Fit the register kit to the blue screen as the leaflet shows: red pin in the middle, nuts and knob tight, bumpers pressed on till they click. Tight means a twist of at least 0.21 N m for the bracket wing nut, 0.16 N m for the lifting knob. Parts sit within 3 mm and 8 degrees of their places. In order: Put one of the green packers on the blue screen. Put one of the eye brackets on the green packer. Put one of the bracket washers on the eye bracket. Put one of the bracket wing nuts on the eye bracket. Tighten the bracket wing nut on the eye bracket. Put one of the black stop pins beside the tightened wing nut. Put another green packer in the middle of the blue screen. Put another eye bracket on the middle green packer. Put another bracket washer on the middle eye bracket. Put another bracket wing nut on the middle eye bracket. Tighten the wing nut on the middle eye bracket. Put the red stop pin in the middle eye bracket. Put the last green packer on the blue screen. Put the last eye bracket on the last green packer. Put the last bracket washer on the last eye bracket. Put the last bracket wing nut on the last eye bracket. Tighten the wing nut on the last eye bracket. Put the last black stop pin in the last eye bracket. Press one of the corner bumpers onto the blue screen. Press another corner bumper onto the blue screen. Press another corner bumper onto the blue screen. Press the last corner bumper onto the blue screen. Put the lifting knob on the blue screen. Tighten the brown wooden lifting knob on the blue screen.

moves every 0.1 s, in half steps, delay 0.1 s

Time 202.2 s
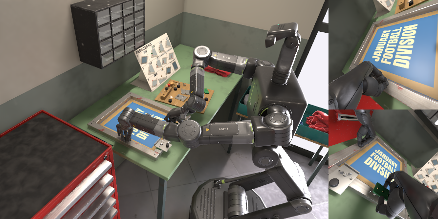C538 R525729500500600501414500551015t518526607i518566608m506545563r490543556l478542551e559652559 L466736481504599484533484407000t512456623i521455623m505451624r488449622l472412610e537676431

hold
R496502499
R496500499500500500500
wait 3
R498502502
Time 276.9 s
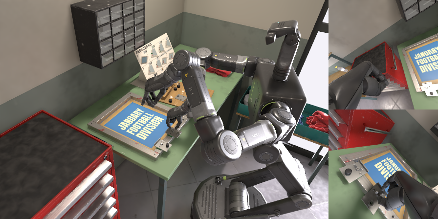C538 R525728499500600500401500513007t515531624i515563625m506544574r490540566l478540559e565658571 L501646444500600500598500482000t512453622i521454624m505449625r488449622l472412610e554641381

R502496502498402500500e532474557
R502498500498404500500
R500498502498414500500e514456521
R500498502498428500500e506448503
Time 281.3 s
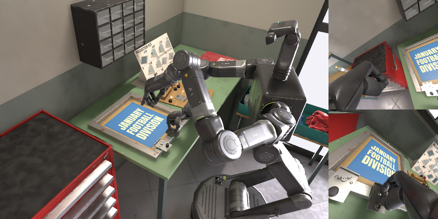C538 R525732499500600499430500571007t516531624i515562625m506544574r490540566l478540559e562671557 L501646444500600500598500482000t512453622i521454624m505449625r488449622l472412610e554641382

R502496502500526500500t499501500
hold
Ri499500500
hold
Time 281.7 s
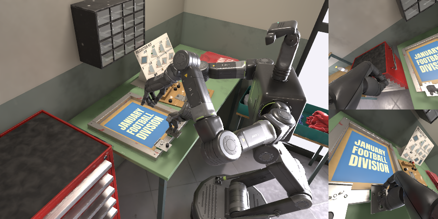C538 R524732499500600500451500587006t515532624i515562626m506544574r490540566l478540559e560670551 L501646444500600500598500482000t512453622i521454624m505449625r488449622l472412610e554641382

R504496501500490500500t500499500i499501499
R504490501500476500500e499480514
R504484503500456500500e502468533
R502480502500436500500e505462546
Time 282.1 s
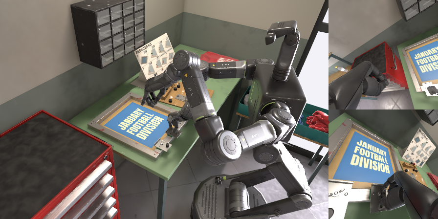C538 R525731499500600500445500584006t515532624i515562626m506544574r490540566l478540559e560668552 L501646444500600500598500482000t512453622i521454624m505449625r488449622l472412610e554641382

R502480502500418500500e511462561
R502482502500408502500i500501500e516462572
R502488502500404502500e523466580
R502492500498404500500e528472577
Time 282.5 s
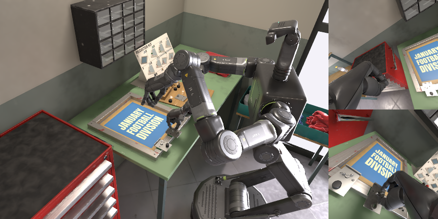C538 R525728499500600500412500547007t514531624i515562625m506544574r490540566l478540559e562661563 L501646444500600500598500482000t512453622i521454624m505449625r488449622l472412610e554641382

R502496502498402500500e532476576
R502498502498402500500
R502498502498404500500
R502496500498404500500e526468544
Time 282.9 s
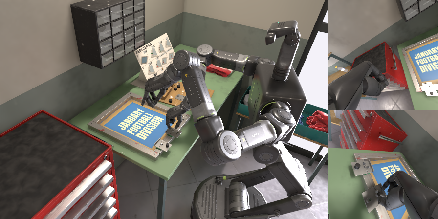C538 R525728499501600501401501484007t514531624i515563625m506544574r490540566l478540559e568656577 L501646444500600500598500482000t512453622i521454624m505449625r488449622l472412610e554642381

R502496500498410500500
R500496502498426502500e507448505
R500498502498436500500
R500498502498442500500
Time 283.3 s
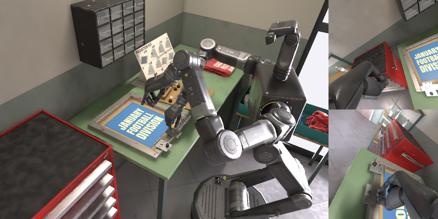C538 R525728499501600501426501432007t514531624i515563625m506544574r490540566l478540559e571649583 L501646444500600500598500482000t512453622i521454624m505449625r488449622l472412610e554641381

R500496500498444500500
R500498500500444502500e504554513
R502498500500444502500e507586518
R504500503500434500500e503600505
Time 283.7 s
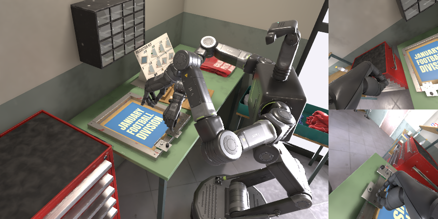C538 R524727499500600501456501410007t514531624i515563625m506544574r490540566l478540559e571648582 L501646444500600500598500482000t512453622i521454624m505449625r488449622l472412610e554641381

R504498503500418500500
R502498502498406500500
R502498500498402500500i500499500
R502498500500402500500e462522421
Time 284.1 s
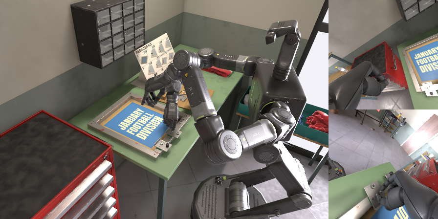C538 R525727499500600501505500400007t515531624i515563625m506544574r490540566l478540559e570664580 L501646445500600500598500482000t512453622i521454624m505449625r488449622l472412610e554641381

R502498500500402500500
R502504500500414502500
R502510500500430500500
R504518503502462500500e486502455
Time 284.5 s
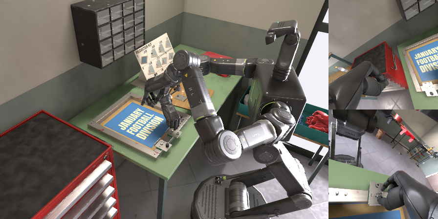C538 R524728499501600499562499422007t515531624i515562625m506544574r490540566l478540559e564668565 L501646444500600500598500482000t512453622i521454624m505449625r488449622l472412610e554641381

R504520503502494500500
R502516502502532502500
R502510502502564502500
R502500502500586500500e529498581
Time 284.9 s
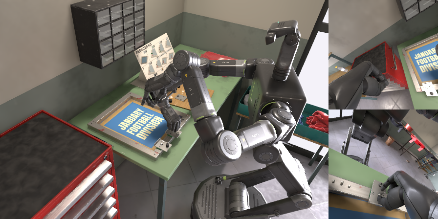C538 R525731499500600500569500428007t515531624i515562625m506544574r490540566l478540559e563669562 L501646444500600500598500482000t512453622i521454624m505449625r488449622l472412610e554641381

R502496502500594500500
R502496502500596500500t501500500
R504496501500594502500t502500500e532470565
R504498501498590502500t503500500
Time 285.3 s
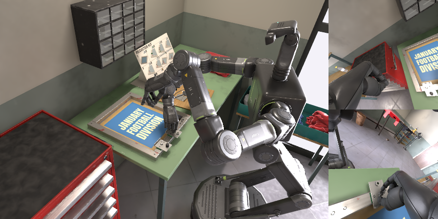C538 R524732499501600501519501402007t513531624i515563625m506544574r490540566l478540559e568668576 L501646445500600500598500482000t512453622i521454624m505449625r488449622l472412610e554641381

R502496500498580502500e514446533
R502498500498572502500t503501500
R502496500500566502500
R504496501500562500500e497450495
